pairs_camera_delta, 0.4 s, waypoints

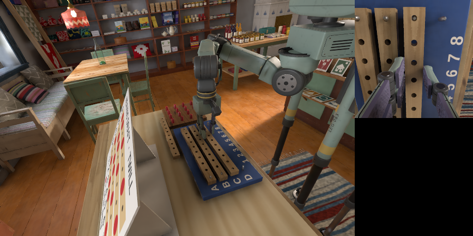R 114 49 648, 11 83 54, 96 -24 17, 25. Base. Camera 472, -11 -83 -54

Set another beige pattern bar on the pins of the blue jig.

position x=+0 y=+2 z=+1 rotation rx=-0.1 ry=+0.0 rz=-0.1 grip=-13
